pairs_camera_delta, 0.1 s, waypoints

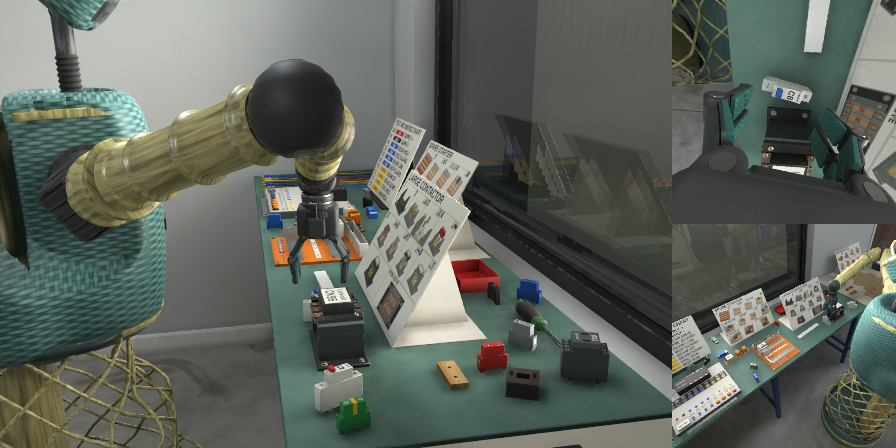R -32 104 1304, 3 96 27, 100 -1 -6, 85. Base. Camera 565, -3 -96 -27

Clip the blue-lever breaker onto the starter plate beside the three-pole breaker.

position x=+1 y=+17 z=+4 grip=-22 | base forward=+0 left=+0 turn_left=+0.0
